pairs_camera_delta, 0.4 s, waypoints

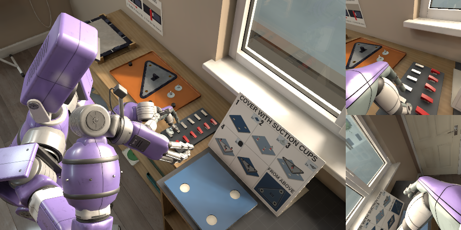R -2 45 777, 46 -15 87, 69 68 -25, 96, tips 15 -12 123, 21 106 124, 4 106 125, -13 107 122. L 18 43 1390, 51 67 54, -12 67 -73, 16, tips 15 -25 124, 15 -69 126, 6 -43 75, -10 -40 66. Base. Camera 1195, -1 -64 -77

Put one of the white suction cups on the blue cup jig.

R: position x=+0 y=+0 z=+0 | L: position x=-50 y=-16 z=+20 rotation rx=-5.5 ry=-21.7 rz=-10.5 grip=-1 thumb thumb_x=+0 thumb_y=-1 thumb_z=+1 index index_x=+0 index_y=-1 index_z=+0 middle middle_x=+0 middle_y=+0 middle_z=+0 ring ring_x=+0 ring_y=+0 ring_z=+0 | base forward=+0 left=+0 turn_left=+0.0
